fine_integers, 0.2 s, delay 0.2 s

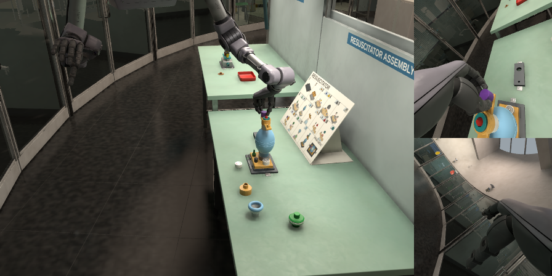R 450 -344 611, 69 -31 -65, 71 12 69, 96, tips 15 -12 123, 26 105 124, 5 106 125, -16 106 122, -40 102 103. L 224 459 250, 0 0 -100, 95 30 0, 24, tips 15 -26 124, 22 -65 125, 5 -65 125, -12 -43 56, -28 -40 51. Base. Camera 1561 -399 916, -82 35 -45, 40 92 -2
44995,-34351,61058,16421,16305,3803,9600,1501,-1207,12306,2592,10543,12443,500,10634,12532,-1610,10619,12174,-3973,10203,10318,22417,45886,24999,18529,25363,-73,2417,1492,-2588,12448,2211,-6550,12542,500,-6460,12489,-1181,-4317,5551,-2774,-4012,5073,0,0,0

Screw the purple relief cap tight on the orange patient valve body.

45003,-34354,61045,16423,16303,3805,9600,1499,-1201,12307,2591,10539,12445,500,10631,12533,-1610,10615,12175,-3972,10200,10320,22438,45929,25177,14582,27789,72,3387,1485,-2277,12409,2311,-7150,12543,500,-7050,12500,-1181,-4017,6151,-2769,-3890,5609,1,5,0
